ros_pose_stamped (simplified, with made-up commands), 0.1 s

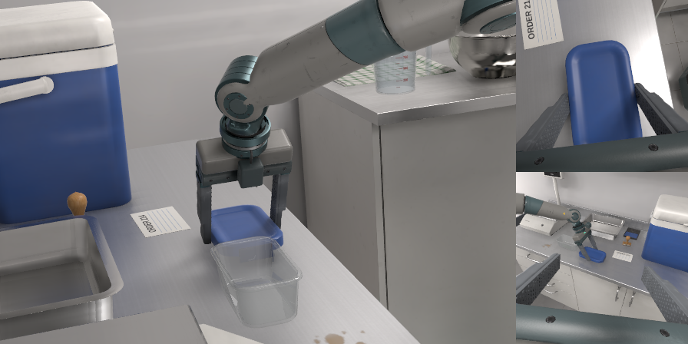R 462 111 1358, 34 83 -44, 90 -42 -10, 128. L 599 602 932, 31 -31 -90, -71 -71 0, 97. Camera -60 1632 1390, 49 -82 -29, -87 -49 -8
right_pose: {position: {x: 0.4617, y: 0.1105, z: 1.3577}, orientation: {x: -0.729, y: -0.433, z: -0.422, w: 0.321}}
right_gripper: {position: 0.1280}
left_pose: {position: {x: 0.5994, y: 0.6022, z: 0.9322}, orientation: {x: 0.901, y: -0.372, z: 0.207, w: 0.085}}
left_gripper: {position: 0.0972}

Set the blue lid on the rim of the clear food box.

right_pose: {position: {x: 0.4613, y: 0.1103, z: 1.3579}, orientation: {x: -0.728, y: -0.433, z: -0.423, w: 0.321}}
left_pose: {position: {x: 0.5952, y: 0.6076, z: 0.9791}, orientation: {x: 0.901, y: -0.372, z: 0.205, w: 0.085}}
left_gripper: {position: 0.0920}
